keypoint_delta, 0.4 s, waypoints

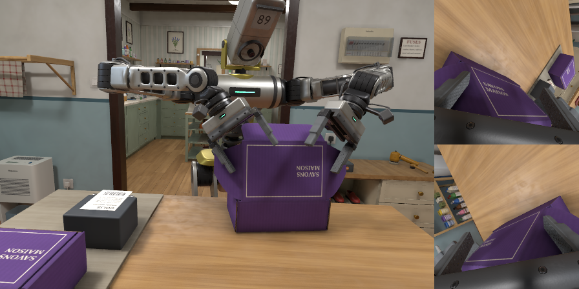R 83 157 636, 57 78 -26, -75 62 23, 110. L 256 157 652, -51 78 -35, -70 -62 -36, 110. Base. Camera 355, 1 21 98, 100 -3 0

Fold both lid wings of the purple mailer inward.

R501523527517470526541489498 L494523526475466523463492492 B500500500
